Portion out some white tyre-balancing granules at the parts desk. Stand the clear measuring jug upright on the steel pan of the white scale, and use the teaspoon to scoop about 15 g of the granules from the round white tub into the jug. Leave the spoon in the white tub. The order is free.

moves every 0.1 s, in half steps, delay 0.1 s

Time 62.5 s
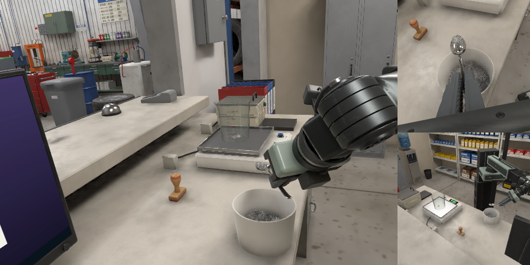C518 R530571380484567572598500521007e563526343

hold
R500494500
R500486500e500486500
R500474500e501476498
R500462500e501464498
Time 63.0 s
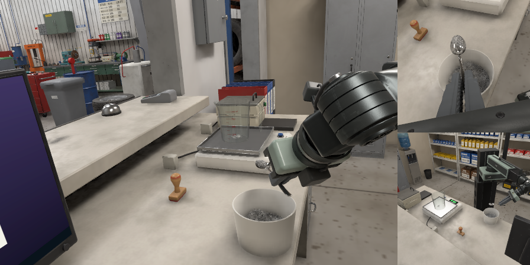C518 R530569380484567572598500521007e563524343

R500452500e501456498
R500444500e502454494
R500438500e500454492
R500444500e502454494
R502446501e501454498
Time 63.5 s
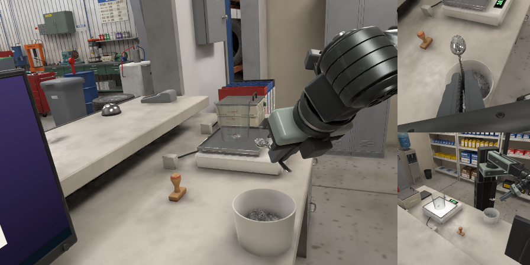C518 R530556380484566574598500521007e563513342

R502448501e501454498
R500444500e499454498
R500446500e499454498
R500448500e498454499
R500446500e498454499
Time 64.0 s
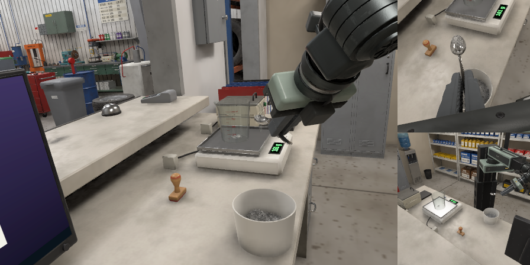C518 R531542380484566574598500521007e563498342

R499446502e499454498
R500446500e498454499
R500448500e498454499
R500448500e498454499
R500448500e500454500
